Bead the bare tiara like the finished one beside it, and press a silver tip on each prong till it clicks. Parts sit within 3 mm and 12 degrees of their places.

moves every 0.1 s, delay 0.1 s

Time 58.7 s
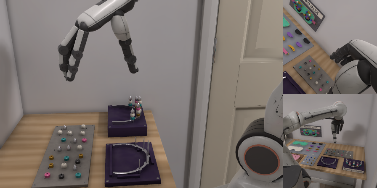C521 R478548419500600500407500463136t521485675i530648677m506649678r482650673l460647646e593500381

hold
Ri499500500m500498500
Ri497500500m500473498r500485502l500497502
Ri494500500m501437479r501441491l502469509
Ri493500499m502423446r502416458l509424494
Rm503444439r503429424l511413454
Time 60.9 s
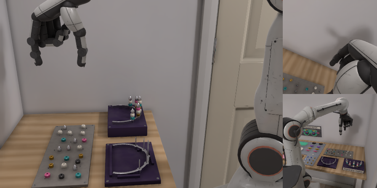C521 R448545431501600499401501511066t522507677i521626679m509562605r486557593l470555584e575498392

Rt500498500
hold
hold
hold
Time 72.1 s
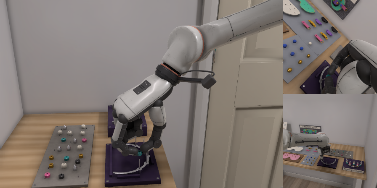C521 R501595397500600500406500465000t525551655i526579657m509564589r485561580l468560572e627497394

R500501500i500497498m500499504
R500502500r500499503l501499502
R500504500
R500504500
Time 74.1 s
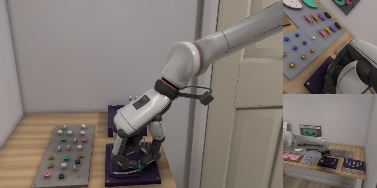C521 R501605397500600500406500465000t524551655i526578657m509562595r486559584l469558576e623498394

hold
Rt500498500i500502500
Rt500497500i500503500
Rt500497500
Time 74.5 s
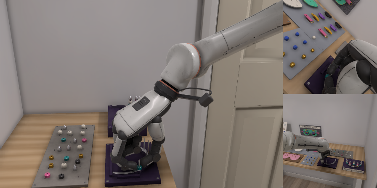C521 R501605397500600500406500465000t524550655i526579657m509562595r486559584l469558576e622498394

Rt500499500i499504500m500500503r500500503l500499502
R501495500t500501500r500497505l501497504
R501488500m500500503r500497505l501498504
R499477503m499500503r500498505l501498504
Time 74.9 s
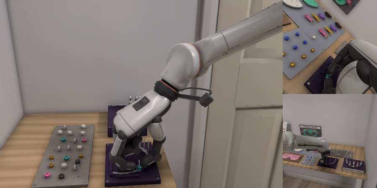C521 R501605397500600500406500465004t524548655i525584657m509562598r486559587l469556578e623498394

R496469507m499500503
R488468517m500500503r500500503l500500503
R479474528500501500500m500500503r500501502
R472481536m500500503
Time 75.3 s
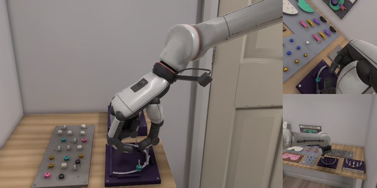C521 R498593400499600500406500465003t524549655i525585657m509562601r486557592l470555583e624498394

R470487540500501500500m500500503r500500501l501501501
R470494540500501500500m500500503
R469497541500502500500
R470500540
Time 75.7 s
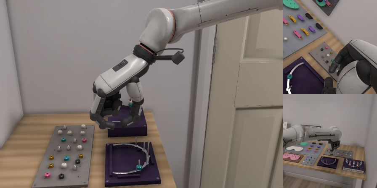C521 R486587417500600500406500466003t524549655i525585657m509562604r486557594l470556584e610499399

R469503541
R470506541501501501500
R470509541
R471512538500502502500
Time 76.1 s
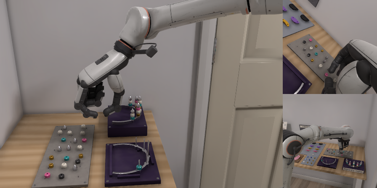C521 R472588435501600499405501468003t524549655i525585657m509562605r486557594l470556584e594505408

R472515537
R475520533501501501500
R479526528501501501500
R486524518
